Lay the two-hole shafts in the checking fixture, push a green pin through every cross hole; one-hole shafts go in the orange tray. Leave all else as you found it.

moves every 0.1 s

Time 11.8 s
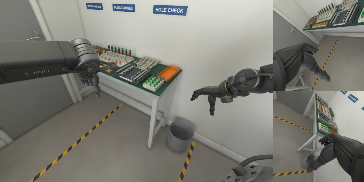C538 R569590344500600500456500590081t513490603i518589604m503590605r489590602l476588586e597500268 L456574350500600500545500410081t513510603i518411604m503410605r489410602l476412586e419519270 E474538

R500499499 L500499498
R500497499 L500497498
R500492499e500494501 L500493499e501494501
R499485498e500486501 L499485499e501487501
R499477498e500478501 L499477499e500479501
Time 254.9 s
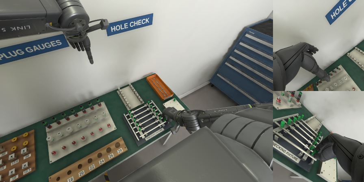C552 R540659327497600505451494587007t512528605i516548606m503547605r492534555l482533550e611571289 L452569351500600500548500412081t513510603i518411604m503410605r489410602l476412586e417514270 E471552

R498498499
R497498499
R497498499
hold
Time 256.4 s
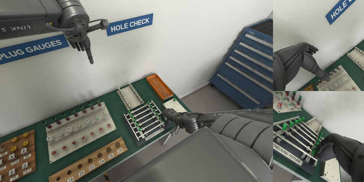C552 R538661326490599506451490587007t512528605i516548606m503547605r492534555l482533550e612574286 L452569351500600500548500412081t513510603i518411604m503410605r489410602l476412586e417514270 E471552

R502507500498500505500
R503506500498500505500
R502506500498500504500
R502505500498500504500
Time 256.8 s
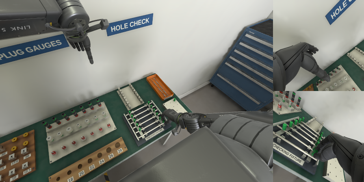C552 R539663326485599504452489587007t512528605i516548606m503547605r492534555l482533550e612575284 L452569351500600500548500412081t513510603i518411604m503410605r489410602l476412586e417514270 E471552

hold
R501502499
hold
hold
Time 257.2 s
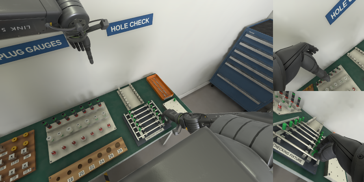C552 R539664326483599503452489587007t512528605i516548606m503547605r492534555l482533550e612576283 L452569351500600500548500412081t513510603i518411604m503410605r489410602l476412586e417514270 E471552

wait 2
Rt500501500i501500500
Rt500499500i500499500
Ri500501500m500501500
R500497499t500499500i499501500m500502500
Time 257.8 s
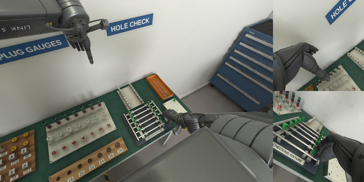C552 R540664326483599503452489587009t512526605i517549606m503547605r492534555l482533550e612576283 L452569351500600500548500412081t513510603i518411604m503410605r489410602l476412586e417514270 E471552

R501491498t500498500i499502500m500503500e501489508
R502485497502500498500t500497500i499503500m499504500
R505485494505500495500t500498500i500504500m500504500
R508490491508500492500t501500500i502503500m501503500
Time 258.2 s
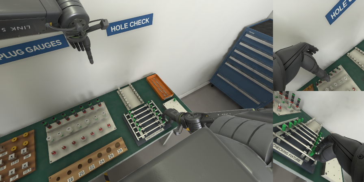C552 R541660326486599506451488587015t512524605i516553606m503552605r492534555l482533550e613572285 L452569351500600500548500412081t513510603i518411604m503410605r489410602l476412586e417514270 E471552

R508499491508501492500i503501500m502502500
R506507492506501494500i503500499
R503512495
R501515497m501500500
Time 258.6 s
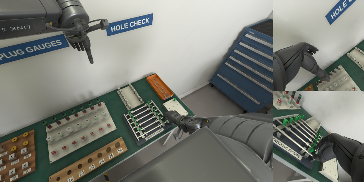C552 R543662324492599512451486586015t512525605i519553605m505553605r492534555l482533550e613574282 L452569351500600500548500412081t513510603i518411604m503410605r489410602l476412586e417514270 E471552

R500516499i501501500
R500516499
R500514499
R500512498
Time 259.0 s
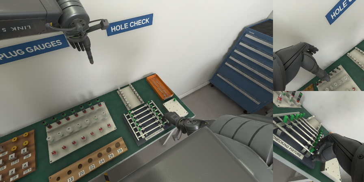C552 R543666325492599513451485586015t512525605i520553604m505553605r492534555l482533550e612578279 L452569352500600500548500412081t513510603i518411604m503410605r489410602l476412586e418514270 E471552

Ri501500501
hold
Ri501501502
hold
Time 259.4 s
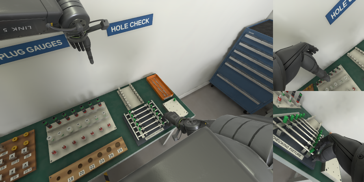C552 R542666325491599514452484586015t512525605i520551604m505553605r492534555l482533550e612579279 L452569352500600500548500412081t513510603i518411604m503410605r489410602l476412586e418514271 E471552

Ri501503503
hold
R502509496i501504503
R502506497i501504502
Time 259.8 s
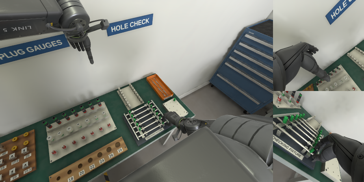C552 R542665325491599514452484586015t512525605i520552606m505553605r492534555l482533550e612579279 L452569352500600500548500412081t513510603i518411604m503410605r489410602l476412586e418514271 E471552

R503500499
R504492503i501503501
R508488514498500498500
R514487527i500501500e500472530
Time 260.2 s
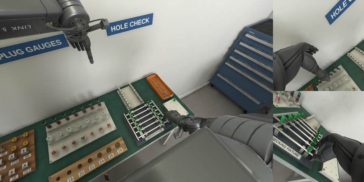C552 R544663327492599512451486586017t512525605i521555607m505553605r492534555l482533550e613575280 L452569352500600500548500412081t513510603i518411604m503410605r489410602l476412586e418514270 E471552

R520490539498499498500i500498499e497473533
R525495548498500498500e494478532
R528499554497500498500
R529501558497500498500
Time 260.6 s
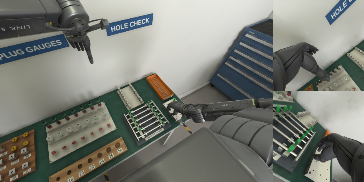C552 R552662342494599509451489586016t513525605i520553606m505553605r492534555l482533550e612568291 L452569351500600500548500412081t513510603i518411604m503410605r489410602l476412586e417514270 E471552

R530501558497500498500
R530501557498500498500
R528502552498500498500
R524504546
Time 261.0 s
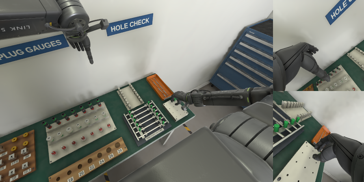C552 R561664360496600505450494586016t513525605i520553606m505553605r492534555l482533550e608567297 L452569351500600500548500412081t513510603i518411604m503410605r489410602l476412586e417514269 E471552

R519505537
R513504526
R507503515
hold
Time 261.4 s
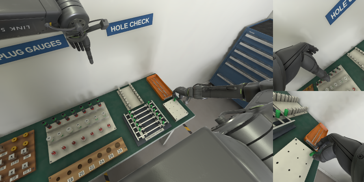C552 R566666368496600505450494586016t513525605i520553606m505553605r492534555l482533550e605568302 L452569351500600500548500412081t513510603i518411604m503410605r489410602l476412586e417514269 E471552

hold
R500499499
hold
hold
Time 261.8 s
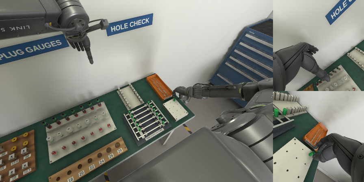C552 R566666369497600505450494587016t513525605i520553606m505553605r492534555l482533550e605569303 L452569351500600500548500412081t513510603i518411604m503410605r489410602l476412586e417514269 E471552

hold
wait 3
R499499496
hold
hold
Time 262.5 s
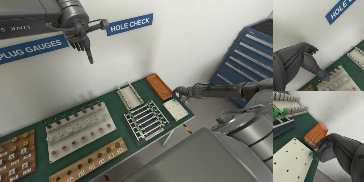C552 R566666369497600505450494587016t513525605i520553606m505553605r492534555l482533550e605569303 L452569351500600500548500412081t513510603i518411604m503410605r489410602l476412586e417514269 E471552

hold
hold
R500501498
R500504498
R500509497
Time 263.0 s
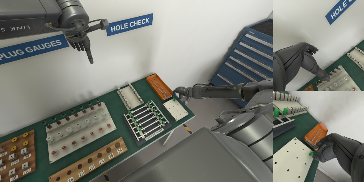C552 R566666369497600505450494587016t513525605i520553606m505553605r492534555l482533550e605569303 L452569351500600500548500412081t513510603i518411604m503410605r489410602l476412586e417514269 E471552

R499512497
R499512497
R499508498
R500504498
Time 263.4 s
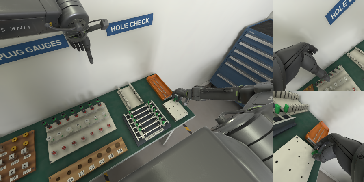C552 R566670368497600505450494587016t513525605i520553606m505553605r492534555l482533550e604573302 L452569351500600500548500412081t513510603i518411604m503410605r489410602l476412586e417514269 E471552

hold
hold
hold
Rt500505500i497496500m498494500
Ri497494500
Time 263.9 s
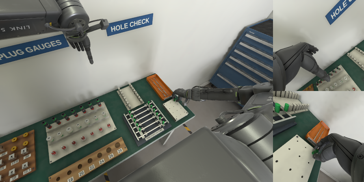C552 R566671369497600505450494587011t513527605i519552606m504550606r492534555l482533550e603573302 L452569351500600500548500412081t513510603i518411604m503410605r489410602l476412586e417514269 E471552

Ri498495499
hold
Rt500502499i500497498
Rt501504499i499496499
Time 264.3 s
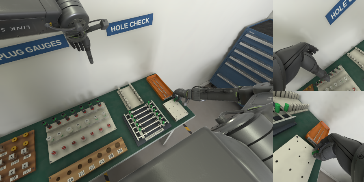C552 R566671369497600505450494587007t512528605i518549605m503547605r492534555l482533550e603573302 L452569351500600500548500412081t513510603i518411604m503410605r489410602l476412586e417514269 E471552

Rt501505498i499495498m500498499
Rt501505498i499494499
Rt501506497m500497499
Rt501506498i500493498
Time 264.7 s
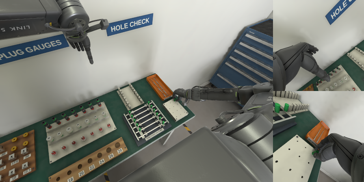C552 R566670369497600505450494587006t513529604i517548606m503547605r492534555l482533550e603573302 L452569351500600500548500412081t513510603i518411604m503410605r489410602l476412586e417514269 E471552

hold
hold
R500496497
R500492497
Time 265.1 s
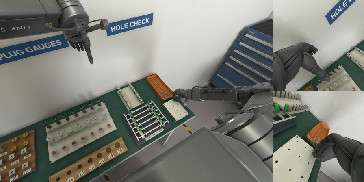C552 R566670368497600505450494587005t513529604i518547605m503546605r492534555l482533550e604573302 L452569351500600500548500412081t513510603i518411604m503410605r489410602l476412586e417514269 E471552

R500484497
R499476496
R495467492
R489463486
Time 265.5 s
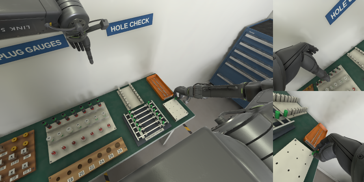C552 R565663368497600506450494587005t513529604i518547605m503546605r492534555l482533550e605568302 L452569351500600500548500412081t513510603i518411604m503410605r489410602l476412586e417514269 E471552

R476466474
R465475462
R455485452
R451492447
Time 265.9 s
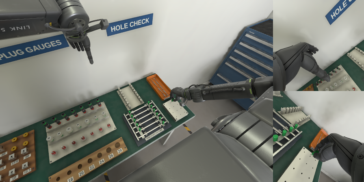C552 R554655357497600506450494587005t513529604i518547605m503546605r492534555l482533550e608559301 L452569351500600500548500412081t513510603i518411604m503410605r489410602l476412586e417514270 E471552

R449496444
R448498443
R448499443
R447499443e495540491
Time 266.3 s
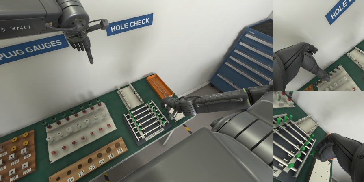C552 R538655339497600506450493587005t513529604i518547605m503546605r492534555l482533550e608564300 L452569351500600500548500412081t513510603i518411604m503410605r489410602l476412586e417514270 E471552

R447499444e492546489
R447499444e488552487
R448500445
R450502447
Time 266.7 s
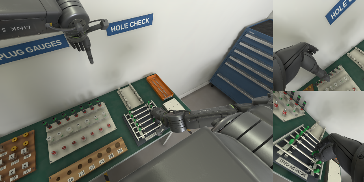C552 R521655322497600506450493587005t513529604i518547605m503546605r492534555l482533550e605580295 L452569351500600500548500412081t513510603i518411604m503410605r489410602l476412586e417514270 E471552

R456506453
R463509460
R474510471
R483508481
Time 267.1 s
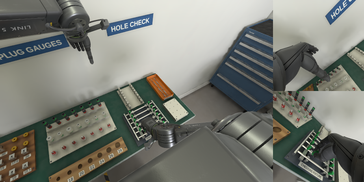C552 R510658310497600506450494587005t513529604i518547605m503546605r492534555l482533550e598597289 L452569351500600500548500412081t513510603i518411604m503410605r489410602l476412586e418514270 E471552

R491505490
hold
hold
hold
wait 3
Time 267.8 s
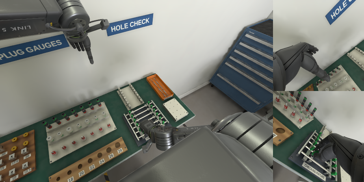C552 R509659309497600505450494587005t513529604i518547605m503546605r492534555l482533550e596600287 L452569351500600500548500412081t513510603i518411604m503410605r489410602l476412586e418514270 E471552

R500500500
hold
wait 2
R499502498500500499500
R497504497500500498500
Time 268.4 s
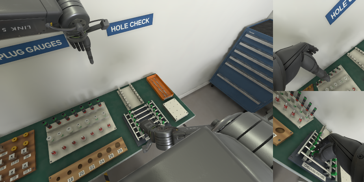C552 R509659309497600505450494587005t513529604i518547605m503546605r492534555l482533550e596600287 L452569351500600500548500412081t513510603i518411604m503410605r489410602l476412586e418514270 E471552

R496507497500500497500
R495508497500500496500
R496508497499500495500
R497506498
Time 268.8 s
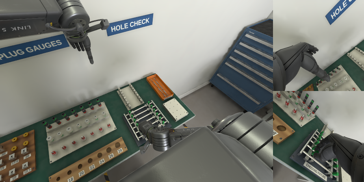C552 R508662308501600505450497587005t513529604i518547605m503546605r492534555l482533550e594603286 L452569351500600500548500412081t513510603i518411604m503410605r489410602l476412586e418514270 E471552

hold
hold
R499500498500500499500
hold
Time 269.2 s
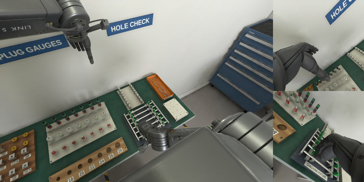C552 R507663308503600504450498587005t513529604i518547605m503546605r492534555l482533550e593604286 L452569351500600500548500412081t513510603i518411604m503410605r489410602l476412586e418514270 E471552

hold
R500499499
hold
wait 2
R500502499
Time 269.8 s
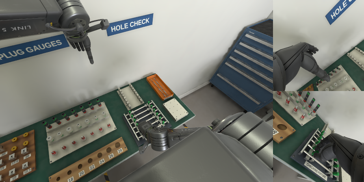C552 R508663308503600504450498587005t513529604i518547605m503546605r492534555l482533550e593604286 L452569351500600500548500412081t513510603i518411604m503410605r489410602l476412586e418514270 E471552

R500504500
hold
R499503499
hold
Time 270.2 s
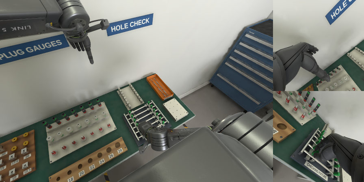C552 R508664308503600504450498587005t513529604i518547605m503546605r492534555l482533550e592604286 L452569351500600500548500412081t513510603i518411604m503410605r489410602l476412586e418514270 E471552

hold
hold
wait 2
R500502499
R501504499500500501500
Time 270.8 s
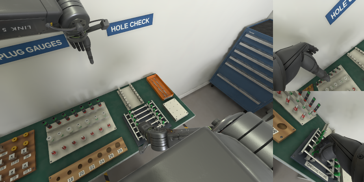C552 R507664308503600504450498587005t513529604i518547605m503546605r492534555l482533550e592604286 L452569352500600500548500412081t513510603i518411604m503410605r489410602l476412586e418514270 E471552

R501507499
R501508499
hold
hold
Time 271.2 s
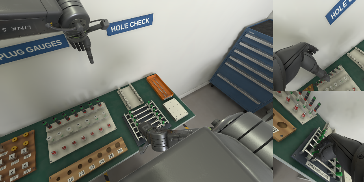C552 R508666309502600504450498587005t513529604i518547605m503546605r492534555l482533550e592604285 L452569352500600500548500412081t513510603i518411604m503410605r489410602l476412586e418514270 E471552

hold
hold
Rt500501500i500501500m500501500
Rm500501500
Rt500499500
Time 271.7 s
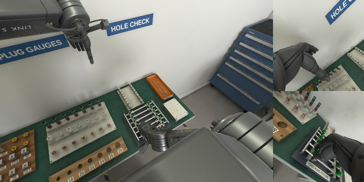C552 R508666308502600504450498587007t513528604i518548605m503547605r492534555l482533550e592604285 L452569352500600500548500412081t513510603i518411604m503410605r489410602l476412586e418514270 E471552

R499497499t500499500m500501500
R500490498501500501500t500498500i500501500m500502500e502496505
R502483497502500502500t500498500i500502500m500503500
R508484494505501506500t500498500
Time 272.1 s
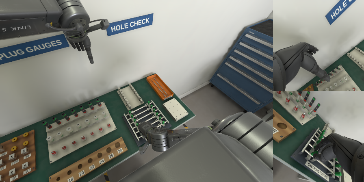C552 R508664308502600505450497587010t512526604i518549605m503549605r492534555l482533550e593603286 L452569351500600500548500412081t513510603i518411604m503410605r489410602l476412586e418514270 E471552

R513490491507500508500t500499500i500503500m500503500
R513500491507500508500i501503500m501503500
R509509493
R504514496503500503500i502502500m502502500
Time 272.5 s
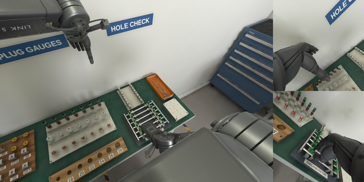C552 R511663307494599512451487586014t512525604i519552605m504552605r492534555l482533550e598599284 L452569351500600500548500412081t513510603i518411604m503410605r489410602l476412586e418514270 E471552

R501516498i501501500
R500514499
R500512499
R501511498
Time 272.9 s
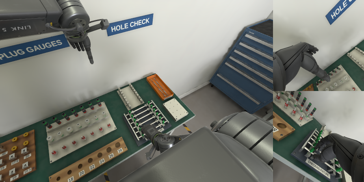C552 R511666307492599514451484586015t512525604i519552604m505553605r492534555l482533550e598600283 L452569352500600500548500412081t513510603i518411604m503410605r489410602l476412586e418514271 E471552

Ri501501501
hold
Ri501501502
Ri501502502
